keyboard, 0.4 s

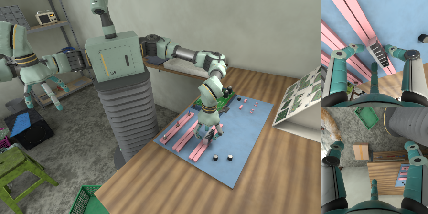R -469 306 531, 0 100 0, 96 0 28, 142, tips 0 -82 147, 71 41 147, -71 41 147. L 152 572 527, 0 100 1, 76 0 -65, 55, tips 0 35 146, 31 -18 146, -30 -18 146. Base. Camera 624, -7 59 80, 99 12 0

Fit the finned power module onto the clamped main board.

L> x9 thumb 0 -4 0 index -4 2 0 middle 3 3 0
